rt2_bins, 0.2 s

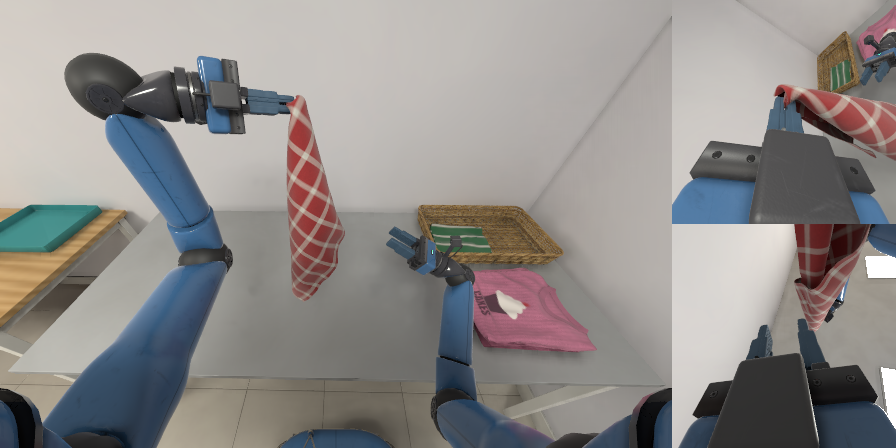R 552 -161 1155, 29 86 42, -95 32 0, 37. L 534 86 1495, 44 -88 -19, -37 1 -93, 3. Base. Head 0 42. Camera 114 0 1601, 74 0 -67, 0 -100 0

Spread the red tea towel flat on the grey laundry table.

0 128 128 128 128 128 128 156 128 128 129 141 107 118 255 128 128 128 128 128
